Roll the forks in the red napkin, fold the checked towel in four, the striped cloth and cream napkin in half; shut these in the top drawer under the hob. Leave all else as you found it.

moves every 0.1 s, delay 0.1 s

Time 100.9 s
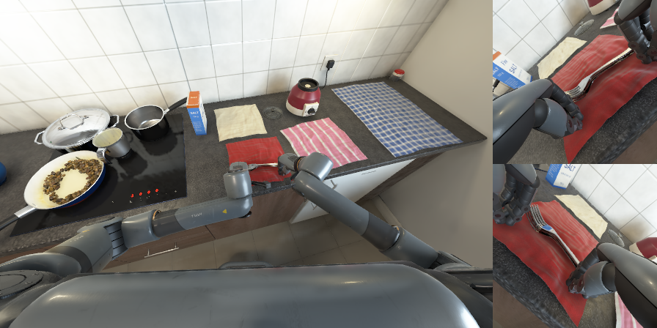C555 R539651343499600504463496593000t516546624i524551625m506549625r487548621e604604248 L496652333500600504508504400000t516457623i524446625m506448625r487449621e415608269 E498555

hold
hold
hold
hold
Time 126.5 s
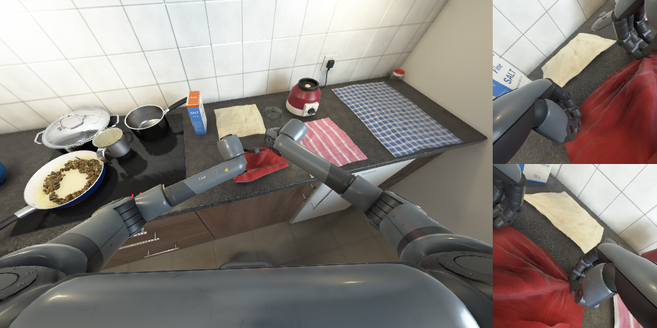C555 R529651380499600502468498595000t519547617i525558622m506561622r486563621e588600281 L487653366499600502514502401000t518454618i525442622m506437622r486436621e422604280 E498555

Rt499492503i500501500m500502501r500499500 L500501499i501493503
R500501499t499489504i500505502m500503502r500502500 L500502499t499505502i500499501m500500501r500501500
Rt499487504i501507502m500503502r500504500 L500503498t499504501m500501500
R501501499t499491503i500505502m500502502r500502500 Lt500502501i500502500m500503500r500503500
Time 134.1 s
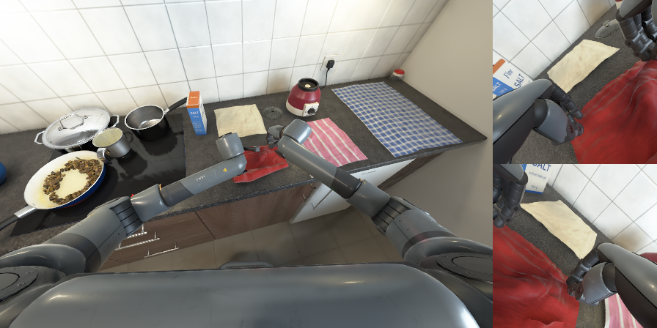C555 R530645378497600508468491594000t516542623i524552625m506551625r487552621e591601277 L487647365499600505514505401006t516465623i524442625m506443624r487443621e421604280 E498555

R500496499 L499498502499500500500t501508500i501491500m500491500r499491500
R500497499 L499498502499500500500t501503500i500496500m500496500r500496500
R500497499 L499498502499500499500t500507500i501494500m500492500r499493500
R501496498 L499497502499500499500t500503500i500498500m500497500r500497500
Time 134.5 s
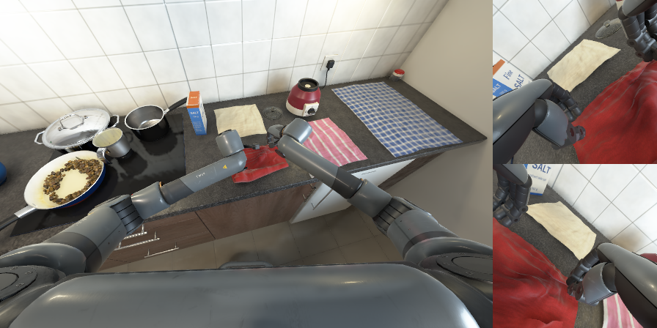C555 R530644378497600508468491594000t516542623i524552625m506551625r487552621e591601277 L486646366499600504514504401018t517470623i525435624m506436624r486436621e421603281 E498555

R501496498 L499497502499500500500t500507500i501493500m500493500r499493500
R501497499 L499497502499500500500t500503500i500497500m500497500r500497500
R501497499 L499498502499500500500t500507500i501493500m500493500r499493500
R500496499 L499498503499500500500t500503500i500497500m500497500r500497500
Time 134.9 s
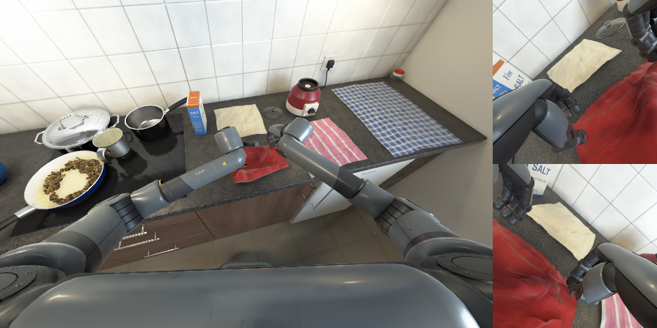C555 R530642377497600508468491594000t516542623i524552625m506551625r487552621e592600277 L486645367500600502514502401029t517476623i526430624m506430624r485430621e421603282 E498555

R500496499 L500497502499500500500t500507500i501494500m500494500r499494500
R500496499 L500497502499500500500t500503500i500498500m500498500r500498500
R500496498 L500497502499500500500t500507500i501494500m500494500r499494500
R500497498 L500498502499500500500
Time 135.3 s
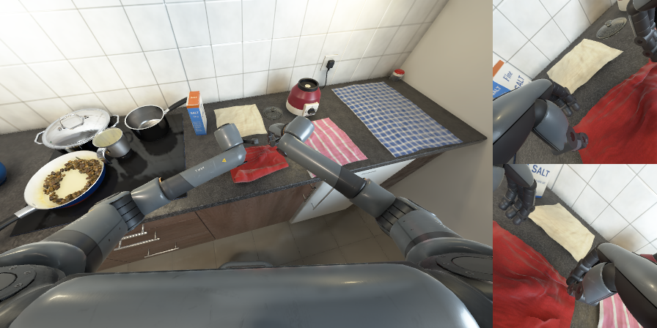C555 R530641377497600508468491594000t516542623i524552625m506551625r487552621e593600277 L486644368500600501514501401041t516482623i526425624m506424624r485424621e421602283 E498555

hold
hold
hold
hold
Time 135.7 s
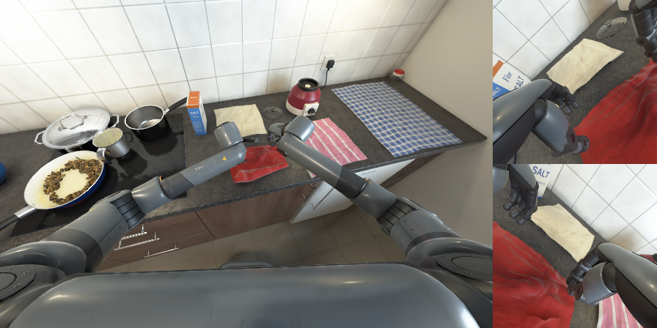C555 R530640376497600508468491594000t516542623i524552625m506551625r487552621e593600277 L486644368500600500514500401049t516486623i527420624m506420624r484420621e422602283 E498555

hold
hold
L500499499
hold
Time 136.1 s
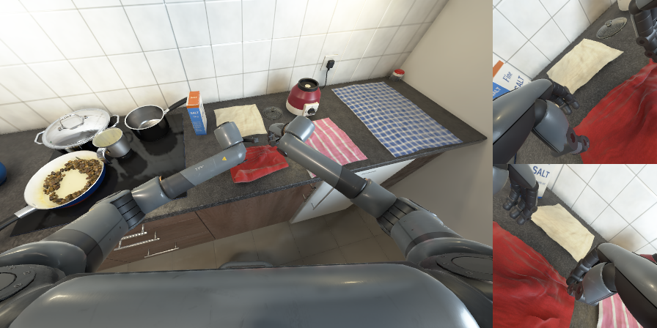C555 R530640376497600508468491594000t516542623i524552625m506551625r487552621e593600277 L486644368500600500514500401049t516486623i527420624m506420624r484420621e422602283 E498555

hold
L500500499
Rt501501500i500499500r500501500 L500500498m500499500
R500500500499500500500t500498500i500501500m500502500r500503500 L500500496i500499500r500499500
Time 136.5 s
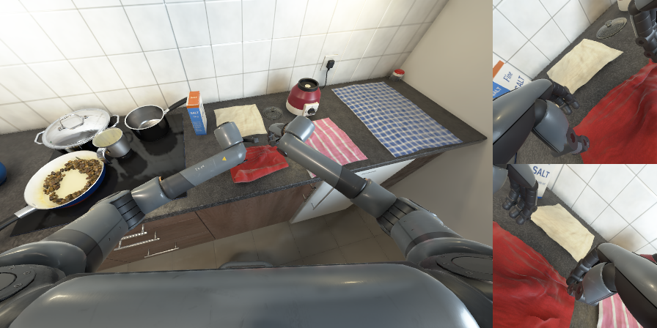C555 R530640376497600508468491594000t516542623i524553625m506551625r487552621e593600277 L486643368500600500514500401049t516486623i527420624m506420624r484420621e422602283 E498555

R500500499t500492501i501507500m500508500r499508500 L501500496
R500500499499499500500t500495501i500504500m500504500r500504500 L501501496t500501500
R501501499t500492501i501508500m500508500r499507500 L501501496
R501501500499500499500t501498500i500503500m500503500r500503500 L500501496501500500500i500499500m500499500r500499500
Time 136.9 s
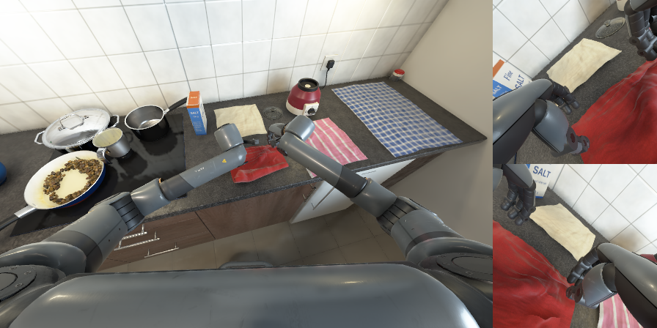C555 R530640376497600507467493594005t516536623i524557625m506557625r487557621e593599277 L486644366500600500514500401051t516487623i527420624m506419624r484419621e421602282 E498555

R501502499499500499500t501493500i501507500m500508500r499508500 L500501497
R500502499499499500500t500498500i500502500m500502500r500502500 L501502497t500501500
R500502500499499500500t500493500i501506500m500507500r499506500 L501502497
R500502500t500498500i500502500m500502500r500502500 L501502497r500499500
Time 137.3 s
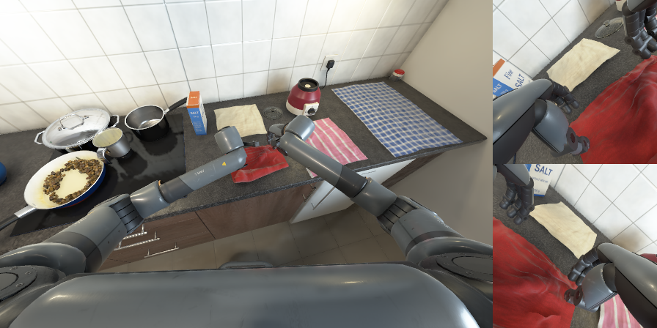C555 R531641376498600505466494594016t517531624i525563625m506563624r486563621e593599277 L487644365500600501514501401052t516488623i527419624m506419624r484419621e421603281 E498555

R500502499499500500500t500493500i501507500m500507500r499507500 L500502498
R500502499t500498500i500502500m500502500r500502500 L500503498t501501500i500499500m500499500
R500502500499499499500t500493500i501506500m500507500r499506500 L500503498501500500500
R500503500t500498500i500502500m500502500r500502500 L500503498m500499500
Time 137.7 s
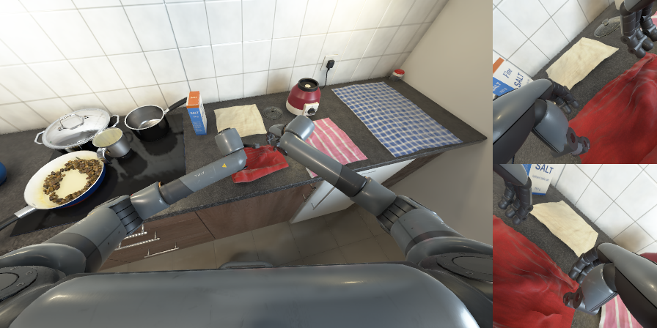C555 R531642376499600504466496594028t517525624i526569625m506569625r485569621e593599278 L487646364500600501514502401054t517488623i527418624m506418624r484418621e421604280 E498555

R500503500t500493500i501506500m500506500r499506500 L500502498
R500503500499500500500t500498500i500502500m500501500r500502500 L500503499t500501500i500499500m500499500r500499500
R500503500t500493500i501506500m500506500r499506500 L500503499
R500503500499499500500 L500503499
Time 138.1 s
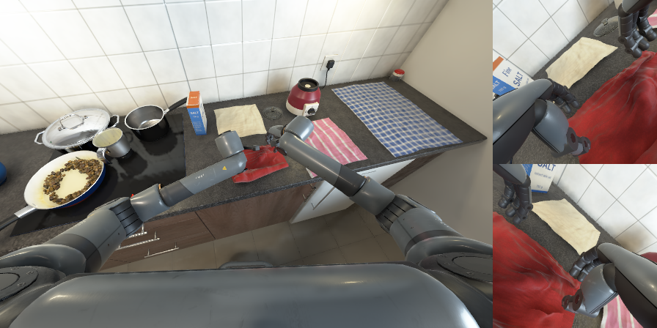C555 R531644376499600503465497594038t517520624i526574625m506574625r485574621e592599278 L487647363500600502514502401055t517489623i527418624m506417624r484417621e420604280 E498555

R500505500 L500504500
R500506500 L500505500
R499508500 L500507500
R500510500 L500508500
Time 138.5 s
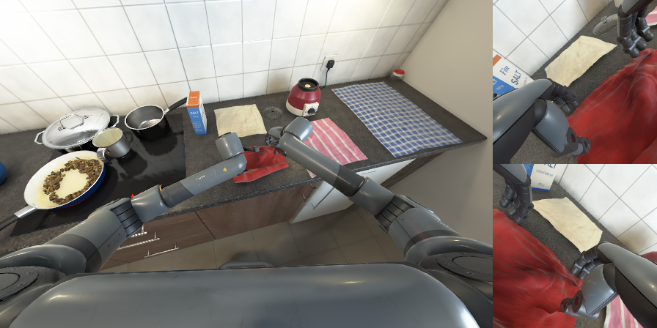C555 R531646376499600502464498593045t517516624i526577625m506578625r485578621e592599278 L487649363500600502514502401055t517489623i527417624m506417624r484417621e421604279 E498555

R500511499 L500508500
R500510499 L500508500
R500506500 L500505499
R500502500
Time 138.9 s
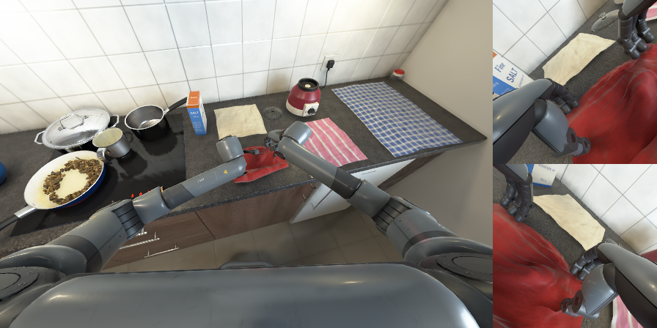C555 R531650376499600502464498593046t517516624i526577625m506578625r485578621e591601278 L487652363500600502514502401055t517489623i527417624m506417624r484417621e421605279 E498555

hold
hold
Rt500501500i500499500m500499500r500499500 Lt500499500i500501500r500502500
R500501499t500503500i500498500m500498500r500498500 L501500499t500497500i500503500m500503500r500503500
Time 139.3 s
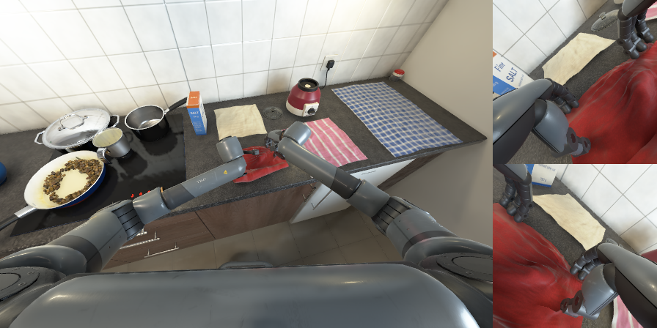C555 R531650376499600502464498593046t517515624i526577625m506578625r485578621e591601278 L487652363500600502514502401055t517489623i527417624m506417624r484417621e421605279 E498555

Rt501508500i500497500r501494500 Lt500495500m500501500r501506500
R501501499t501515498i499493499m500497499 L500500498t500487500i500506500m500503500
R501501499t502523495i499488498m500494499r500495500 L500501498t501477497i499512499m500506499r500504500
R501501499t502521495i499488498m500493499r500496500 Lt502475495i499514498m500508498r500503500
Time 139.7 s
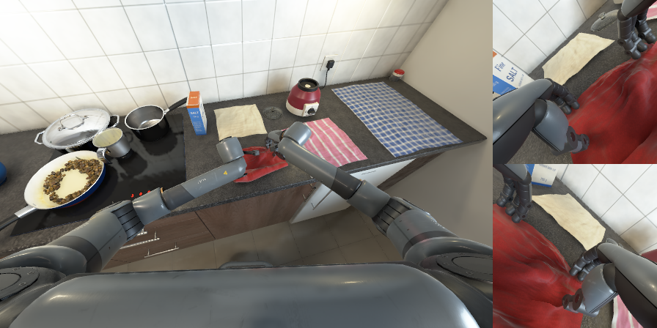C555 R531651375499600502464498593032t517525623i526572624m506575624r485572621e591601278 L487652363500600502514502401044t517481623i526422624m506419624r485423621e421605278 E498555

Rt501510498i499493499r500495500 L500500499t502481495i499512498m500509499r500506500
R500500499t500500501i500498500m500496500r500496500 Lt499514502i500495501m500501501r500501500
Rt499494502i500502501m500499500r500499500 L500500498t498520504
R501499499t499488503i500505501m500501501r500502500 L501500498t498516504i501493502m500499501r500499500
